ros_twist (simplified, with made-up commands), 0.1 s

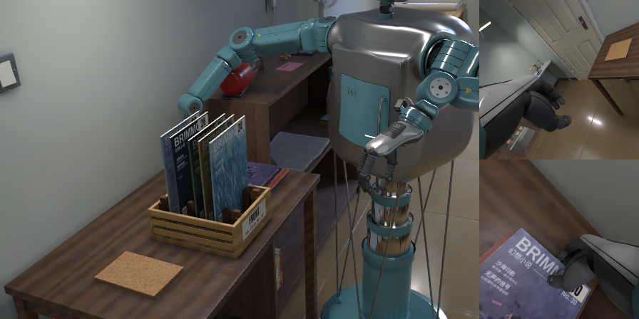R 425 -485 29, -32 50 -81, 43 -68 -59, 25, tips 15 27 124, 21 66 125, 4 67 125. L 437 382 313, 17 0 -99, -99 0 -17, 25, tips 15 -27 124, 22 -67 125, 4 -67 125. Base. Camera 1153 1123 842, -44 -80 -41, -86 51 -6

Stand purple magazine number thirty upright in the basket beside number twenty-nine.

right_twist: {linear: {x: 0.000, y: 0.000, z: 0.000}, angular: {x: 0.00, y: 0.00, z: 0.00}}
right_gripper: {position: 0.020}
right_thumb: {thumb_x: 0.000, thumb_y: 0.042, thumb_z: 0.000}
right_index: {index_x: 0.000, index_y: -0.022, index_z: 0.000}
right_middle: {middle_x: 0.000, middle_y: -0.051, middle_z: 0.000}
left_twist: {linear: {x: 0.000, y: 0.000, z: 0.000}, angular: {x: 0.00, y: 0.00, z: 0.00}}
left_gripper: {position: 0.025}
left_thumb: {thumb_x: 0.000, thumb_y: 0.000, thumb_z: 0.000}
left_index: {index_x: 0.000, index_y: 0.000, index_z: 0.000}
left_middle: {middle_x: 0.000, middle_y: 0.000, middle_z: 0.000}
cmd_vel: {linear: {x: 0.000, y: 0.000}, angular: {z: 0.00}}
